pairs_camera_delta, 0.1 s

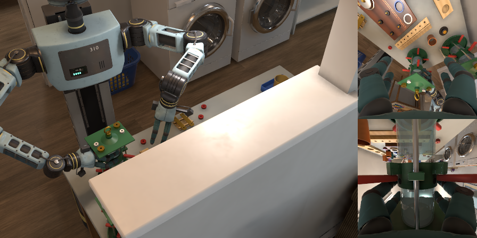R -259 118 1529, 79 -22 57, -57 -58 58, 70, tips 19 -42 131, 19 43 131, -19 39 131, -19 -39 131. L -68 35 1427, -24 66 71, -8 71 -70, 104, tips 18 60 131, 19 -60 131, -19 -60 131, -19 60 131. Base. Camera 1343, -2 -70 -71

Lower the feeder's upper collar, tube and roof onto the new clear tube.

R: position x=-1 y=+2 z=+2 grip=-15 thumb thumb_x=-1 thumb_y=+13 thumb_z=-1 index index_x=+3 index_y=-21 index_z=-1 middle middle_x=+3 middle_y=-18 middle_z=-3 ring ring_x=+3 ring_y=+17 ring_z=-3 | L: position x=+0 y=+0 z=+0 grip=+1 thumb thumb_x=+0 thumb_y=+0 thumb_z=+0 index index_x=+0 index_y=+0 index_z=+0 ring ring_x=+0 ring_y=+0 ring_z=+0 | base forward=+0 left=+0 turn_left=+0.0
